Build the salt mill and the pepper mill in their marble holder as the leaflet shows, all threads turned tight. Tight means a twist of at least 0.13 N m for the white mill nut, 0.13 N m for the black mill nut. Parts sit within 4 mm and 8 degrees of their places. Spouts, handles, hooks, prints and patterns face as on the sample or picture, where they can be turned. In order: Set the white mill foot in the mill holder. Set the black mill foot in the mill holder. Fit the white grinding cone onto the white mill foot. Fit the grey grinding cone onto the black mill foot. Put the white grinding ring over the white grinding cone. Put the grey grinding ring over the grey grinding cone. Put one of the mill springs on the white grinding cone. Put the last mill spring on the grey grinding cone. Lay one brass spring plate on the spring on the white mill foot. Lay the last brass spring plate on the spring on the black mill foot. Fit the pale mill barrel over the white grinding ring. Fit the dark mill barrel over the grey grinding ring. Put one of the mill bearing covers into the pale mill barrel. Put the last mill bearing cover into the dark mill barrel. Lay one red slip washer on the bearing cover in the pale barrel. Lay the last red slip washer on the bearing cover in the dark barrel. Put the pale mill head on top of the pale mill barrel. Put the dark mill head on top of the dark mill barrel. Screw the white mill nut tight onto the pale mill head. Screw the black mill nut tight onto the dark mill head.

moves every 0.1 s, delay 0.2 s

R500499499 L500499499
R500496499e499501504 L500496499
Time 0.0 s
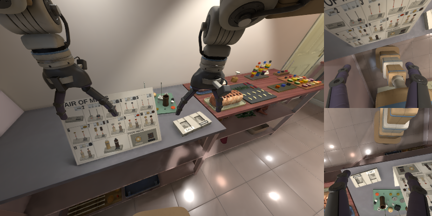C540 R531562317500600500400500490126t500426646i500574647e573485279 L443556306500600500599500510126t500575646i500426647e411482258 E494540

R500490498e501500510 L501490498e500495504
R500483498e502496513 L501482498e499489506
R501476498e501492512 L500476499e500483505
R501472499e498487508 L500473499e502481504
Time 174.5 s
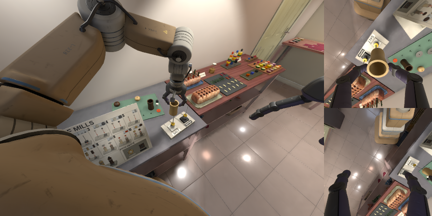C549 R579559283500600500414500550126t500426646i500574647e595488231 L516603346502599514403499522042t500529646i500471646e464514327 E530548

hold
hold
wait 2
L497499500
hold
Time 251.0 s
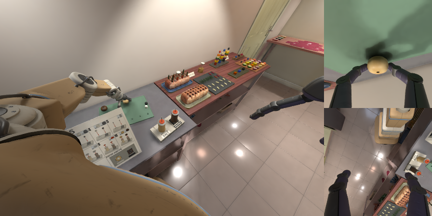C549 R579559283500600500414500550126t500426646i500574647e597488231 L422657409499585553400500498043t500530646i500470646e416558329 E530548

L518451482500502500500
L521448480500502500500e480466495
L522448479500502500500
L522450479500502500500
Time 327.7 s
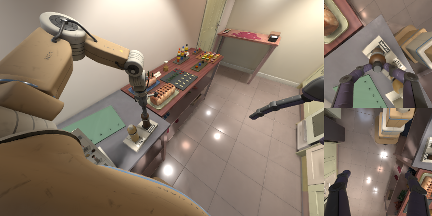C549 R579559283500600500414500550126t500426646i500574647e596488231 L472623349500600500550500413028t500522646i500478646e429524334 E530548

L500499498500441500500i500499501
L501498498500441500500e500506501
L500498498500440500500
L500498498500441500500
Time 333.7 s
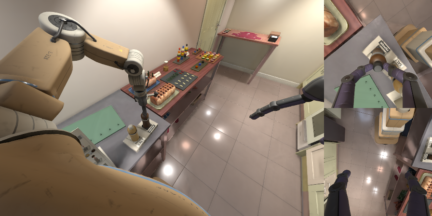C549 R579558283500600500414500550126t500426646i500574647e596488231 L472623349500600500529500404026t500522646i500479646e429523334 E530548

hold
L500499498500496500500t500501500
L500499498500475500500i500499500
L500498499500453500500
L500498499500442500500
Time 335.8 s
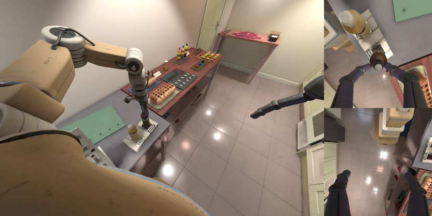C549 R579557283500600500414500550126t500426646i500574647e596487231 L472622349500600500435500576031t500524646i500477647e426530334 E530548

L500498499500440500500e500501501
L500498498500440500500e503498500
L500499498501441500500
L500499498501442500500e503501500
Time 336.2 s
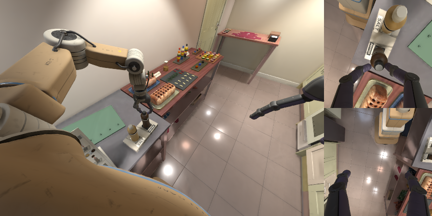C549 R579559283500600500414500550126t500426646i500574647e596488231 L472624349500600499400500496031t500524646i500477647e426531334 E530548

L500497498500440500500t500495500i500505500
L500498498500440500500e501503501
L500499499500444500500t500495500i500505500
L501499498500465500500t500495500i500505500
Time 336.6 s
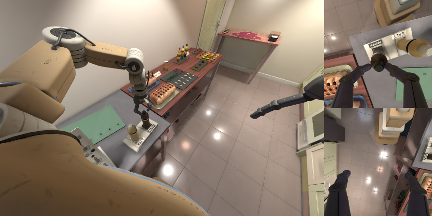C549 R579558283500600500414500550126t500426646i500574647e596487231 L472622349500600500439500420026t500521646i500479647e426531334 E530548

Lt500500499i500505500
Lt500497498i500505498
L500498499t500491496i500513494
Lt500484494i500520491
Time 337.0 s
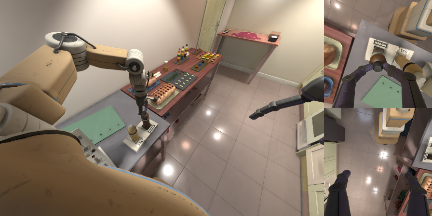C549 R579559283500600500414500550126t500426646i500574647e596488231 L472623349500600499477499403021t500520646i500482647e426533334 E530548

Lt500484494i500520491
L501498498500506500500
L501498498500527500500i500520491
L500498498500546500500e505492500
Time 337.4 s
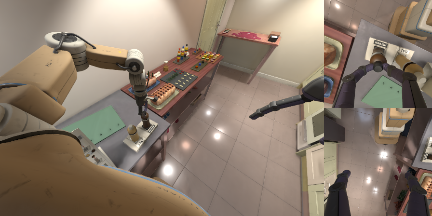C549 R579559283500600500414500550126t500426646i500574647e596488231 L472623349500600499476499403018t500518645i500483646e426533334 E530548

L500498498500554500500
L500497498500555500500
L500498499500556500500
L500498499500555500500
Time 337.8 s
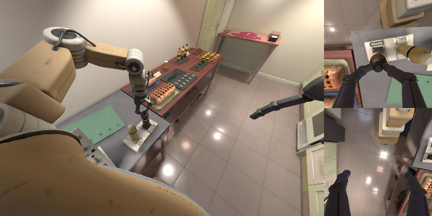C549 R579558283500600500414500550126t500426646i500574647e596487231 L472623349500600499421499438017t500517645i500483646e427529334 E530548

L501498498500555500500e505491500
L501498498500554500500
L500498498500555500500
L500498498500555500500
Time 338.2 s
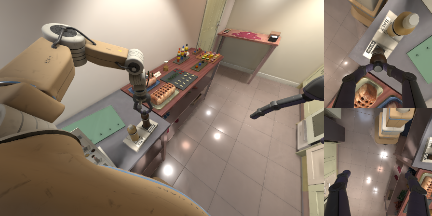C549 R579558283500600500414500550126t500426646i500574647e596488231 L472623349500600500401500516017t500517645i500484646e428527334 E530548

L500498498500555500500
L500498499500554500500
L501498498500554500500
L501498498500554500500e500504501
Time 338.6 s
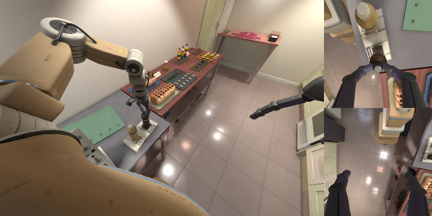C549 R579558283500600500414500550126t500426646i500574647e596488231 L472623349500600500445500583017t500517645i500484646e429525334 E530548

L500498498500556500500
L500499498500554500500
L501498498500555500500e502503501
L500498498500555500500
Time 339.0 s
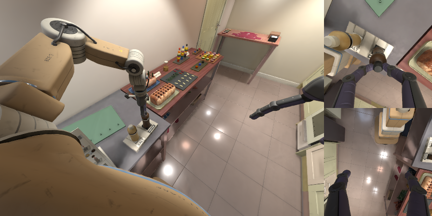C549 R579559283500600500414500550126t500426646i500574647e596488231 L472623349500600500523501597017t500517645i500483646e429525334 E530548

L500498499500556500500
L500498499500555500500e502499500
L500498498500555499500
L500498498500556499500e500502500
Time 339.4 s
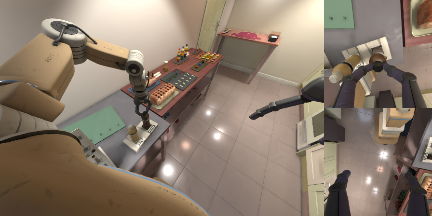C549 R579559283500600500414500550126t500426646i500574647e596488231 L472624349500600499581501558017t500517645i500483646e429526334 E530548

L500498498500555500500
L500498498500554500500
L501498498500556500500e502502501
L501498498500556500500t500490497i500513495
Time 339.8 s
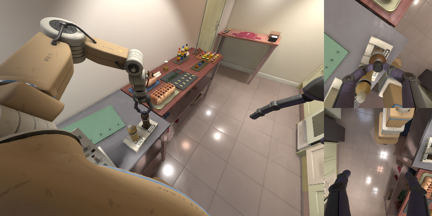C549 R579558283500600500414500550126t500426646i500574647e596487231 L472623349500600499596500471017t500517645i500484646e429524334 E530548

L500498499500555500500t500498499i500503499
L500498499500548499500t500502500i500499500
L501498498500527499500t500504500i500497500
L500498498500509500500t500504500i500496500
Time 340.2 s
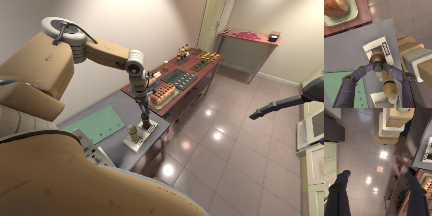C549 R579559283500600500414500550126t500426646i500574647e596488231 L472624349500600500544500410019t500518646i500482646e429524334 E530548

Li500497500
Lt500501500
L500499498501492500500t500501500i500498500
L500498498501470500500
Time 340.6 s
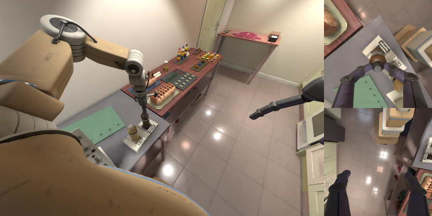C549 R579559283500600500414500550126t500426646i500574647e596488231 L472624349500600499529499404027t500523646i500479646e429524334 E530548

L500498498500450500500t500501500
L500498499500443500500
L500498499501442500500
L500499498501440500500e501507501
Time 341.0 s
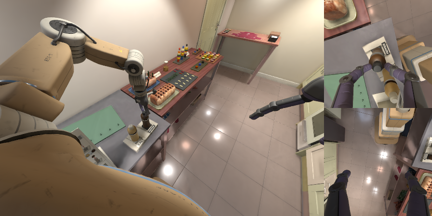C549 R579559283500600500414500550126t500426646i500574647e596488231 L472624349500600500565500424029t500523646i500477646e428526334 E530548

L501499498500440500500i500499500
L501498498500441500500
L500498498500441500500
L500498498500441500500e500505501
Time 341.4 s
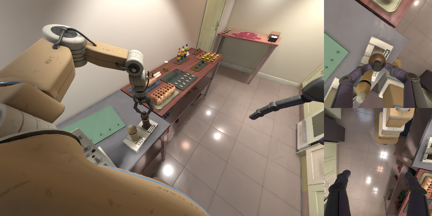C549 R579559283500600500414500550126t500426646i500574647e596488231 L472624349500600500599500514030t500524646i500477646e427530334 E530548

L500499498500442500500
L500499499501442500500e503499500
L500499498501440500500
L501497498500440500500e501501501
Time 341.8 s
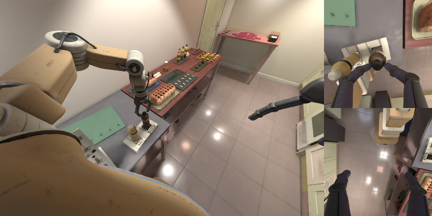C549 R579560283500600500414500550126t500426646i500574647e596489231 L472625349500600500553500585031t500524646i500476646e426532334 E530548

L501498498500440500500e503499501
L500499499500440500500
L500499498500440500500e503502500
L500498499500441500500e504496500
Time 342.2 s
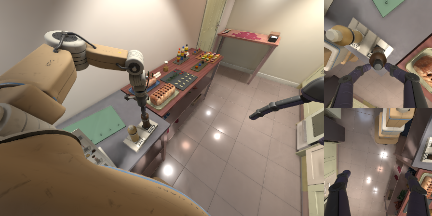C549 R579559283500600500414500550126t500426646i500574647e596488231 L472624349500600500478500598031t500524646i500476646e426532334 E530548

L500498498501441500500
L501498498501440500500e502501501
L500498498500440499500e504499500
L500498499500441499500
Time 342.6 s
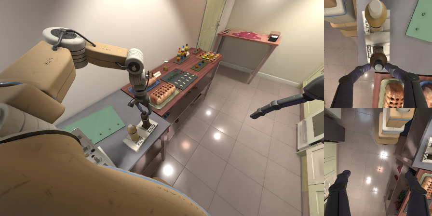C549 R579558283500600500414500550126t500426646i500574647e596487231 L472623349500600500406499534031t500524646i500476646e426531334 E530548

L500499498500440500500e501501501
L500499498500441500500e503499501
L501498498500442500500t500496500i500504500
L501498498500441500500
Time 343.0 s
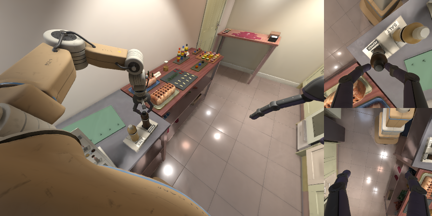C549 R579559283500600500414500550126t500426646i500574647e596488231 L472624349500600500409500458031t500524646i500476646e426532334 E530548

L500498499501447500500t500496500i500504500e502505500
L500498499501469500500t500496500i500504500
Lt500496500i500504500
Lt500499500i500502500
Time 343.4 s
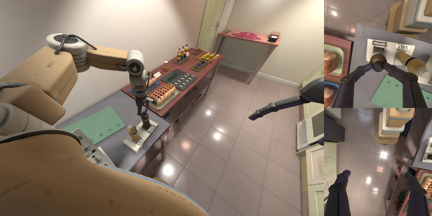C549 R579559283500600500414500550126t500426646i500574647e596488231 L472624349499600500476500403023t500520646i500480646e426533334 E530548

Lt500487494i500521491
L501499498500506500500t500475487i500537479
L500499498500525500500t500468482i500544471
L500498498500542500500t500470483i500542472
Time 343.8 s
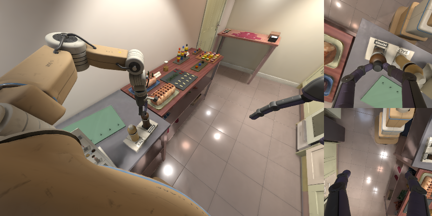C549 R579559283500600500414500550126t500426646i500574647e596488231 L472624349500600500478500402018t500517645i500482646e426533334 E530548

L500498498500549500500t500470483i500543472e504493500
L501498498500551500500
L501498499500551500500
L500498499500550500500
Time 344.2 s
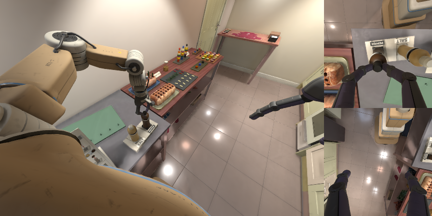C549 R579559283500600500414500550126t500426646i500574647e596488231 L472624349500600500426500433016t500516645i500483645e426531334 E530548

L500498498500550500500
L500498498500549501500e506491500
L500498498500543501500
L501498499500539500500
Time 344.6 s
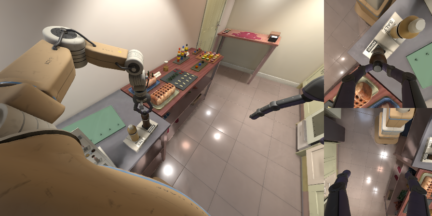C549 R579558283500600500414500550126t500426646i500574647e596488231 L472624349500600500400500501016t500516645i500483645e427528334 E530548

L501498498500535500500
L500498498500535500500
L500498498500535500500
L500498499500535500500
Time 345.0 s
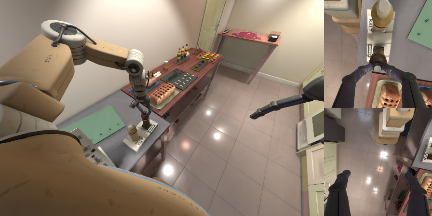C549 R579558283500600500414500550126t500426646i500574647e596488231 L472623349500600500417500556016t500516645i500483645e428526334 E530548

L500498499500535500500
L500498498501535500500
L500498498501536500500
L500498498500536500500
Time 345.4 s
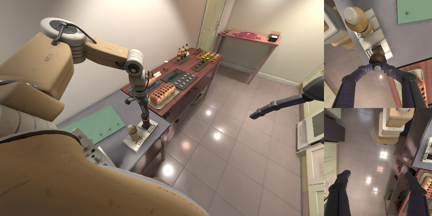C549 R579558283500600500414500550126t500426646i500574647e596488231 L472623349500600500456500590016t500516645i500483645e428525334 E530548

L501498499500535501500e502503501
L501498499500536501500
L501498498500536500500
L500498498501535500500
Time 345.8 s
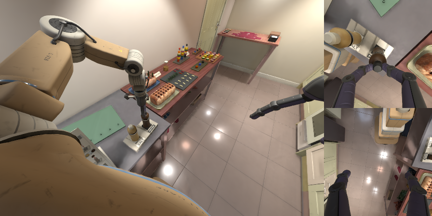C549 R579558283500600500414500550126t500426646i500574647e596488231 L472623349500600500509500600016t500516645i500483645e429525334 E530548

L500498498501535500500e500504501
L501497498500536500500
L500498499500536500500
L500498499500535500500
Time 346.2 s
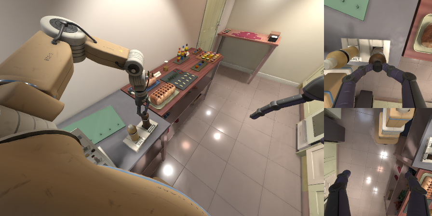C549 R579558283500600500414500550126t500426646i500574647e596488231 L472624349500600500552500585016t500516645i500483645e428526334 E530548

L501497498500536500500
L501497498501535500500e500502500
L501497498501536500500
L500498498500535500500
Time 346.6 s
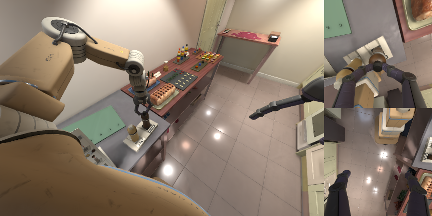C549 R579559283500600500414500550126t500426646i500574647e596488231 L472624349499600500588501547016t500516645i500483645e429525334 E530548

L500498499500535500500
L500498499500536500500e499504501
L501497498500535500500
L500498498500536500500
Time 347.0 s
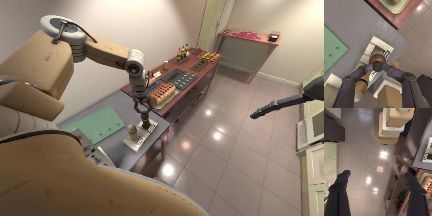C549 R579558283500600500414500550126t500426646i500574647e596487231 L472623349499600500599501489016t500516645i500483645e429525334 E530548

L500498498500536500500
L500497498500535500500e500502500
L501497498500536500500
L500498498500533500500
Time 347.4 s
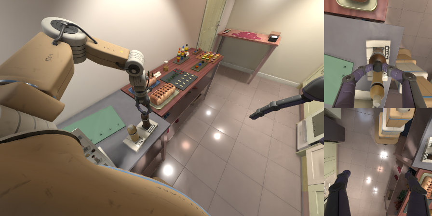C549 R579558283500600500414500550126t500426646i500574647e596488231 L472624349499600501580501440016t500516645i500483645e429526334 E530548

L500497499500524500500
L500498498500491500500
hold
hold
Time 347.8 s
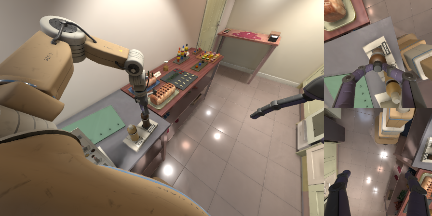C549 R579558283500600500414500550126t500426646i500574647e596487231 L472623349499600501551501414016t500516645i500483645e429525334 E530548

hold
hold
L501497498500499500500t500481491i500529486
L501496498500498499500t500497499i500506499
L501496499500497499500t500502500i500499500
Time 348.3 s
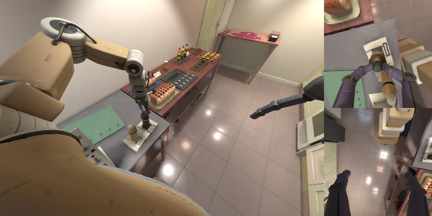C549 R579558283500600500414500550126t500426646i500574647e596487231 L472623349499600501564501423016t500516645i500483645e428525334 E530548

L500497499500494500500t500503500i500497500
L500498498500480500500t500502499i500497499
L501498498500464500500
L500498498500454500500
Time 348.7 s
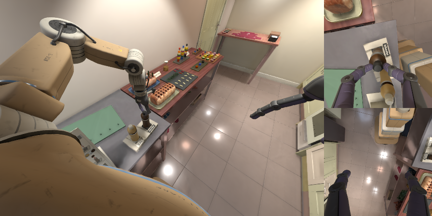C549 R579558283500600500414500550126t500426646i500574647e596487231 L472623349500600500574500433024t500520645i500480646e428526334 E530548

L500498498500451500500t500498502i500498501
L500498498500450500500t500499502i500498501
L500499498500453500500t500497501e501505501
L500499498500470500500t500495500
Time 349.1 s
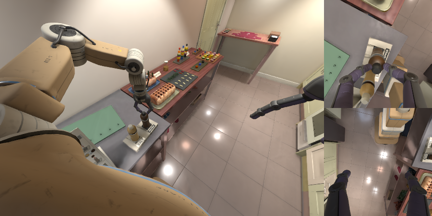C549 R579558283500600500414500550126t500426646i500574647e596487231 L472623349500600500600500497026t500519646i500477646e427529334 E530548

L501499498500489500500t500494500
Lt500495500
Lt500495500
L500498498t500495500
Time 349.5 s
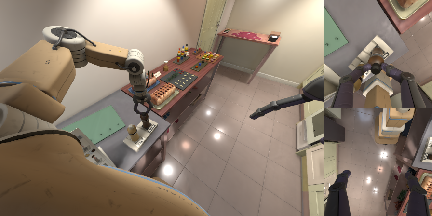C549 R579558283500600500414500550126t500426646i500574647e596488231 L472623349500600500597500523020t500513646i500477646e427530334 E530548

Lt500495500
Lt500494497i500511497
Lt500488493i500524491
L500498499500499500500t500492496i500516495
